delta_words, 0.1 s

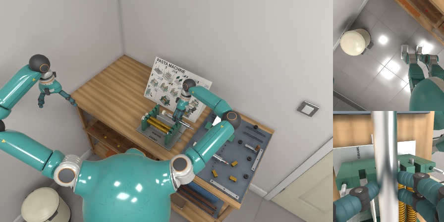R 136 1086 821, -17 95 -26, -54 -31 -78, 18, tips 0 -18 144, 12 17 146, -12 16 146. L -450 841 699, 0 100 0, 100 0 4, 126, tips 0 75 145, 12 -74 147, -12 -74 147. Base. Camera 1249, 5 78 63, 100 -6 0

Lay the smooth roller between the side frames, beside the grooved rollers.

R left 45 up 3 away 28 tipnear 1 tipleft 1 close 15t500529485i500477489m500476488 L right 0 tipaway 0 B500500500
